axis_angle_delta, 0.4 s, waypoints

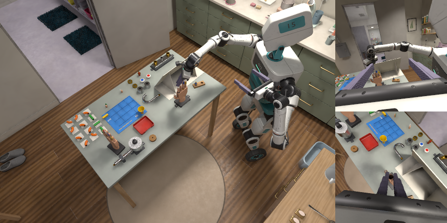R 689 -81 252, 40 -10 -91, -22 -98 1, 17. L 327 146 472, 38 -92 -11, -92 -38 -2, 128. Base. Camera 871 992 1526, -4 -56 -83, -98 18 -7

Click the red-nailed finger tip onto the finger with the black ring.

right position: 0.0 -0.1 -1.2; rotation: 0.92 -0.39 -0.02 0.4; gripper: 0.0
left position: 0.0 -0.1 0.0
